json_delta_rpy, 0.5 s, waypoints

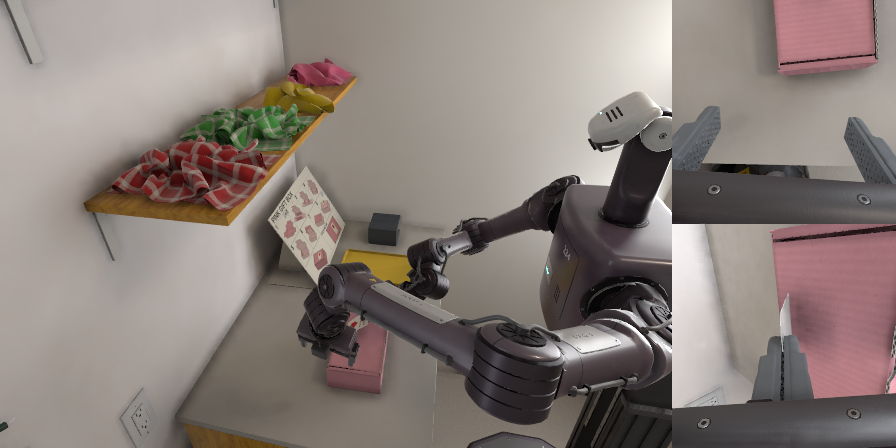R 545 -22 132, 76 1 -65, -65 -2 -76, 0. L 594 172 211, 13 -35 -93, -97 13 -19, 100. Base. Camera 403 752 911, 22 -82 -53, -97 -23 -5

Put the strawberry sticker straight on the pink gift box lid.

{"right": {"position": {"x": -4.2, "y": -1.8, "z": -17.2}, "rotation": {"roll": 0.0, "pitch": 0.1, "yaw": 0.0}}, "left": {"position": {"x": 0.5, "y": -0.3, "z": -0.3}, "rotation": {"roll": 0.1, "pitch": 0.0, "yaw": 0.0}}, "base": {"forward": -0.2, "left": 0.0, "turn_left": 0.0}}
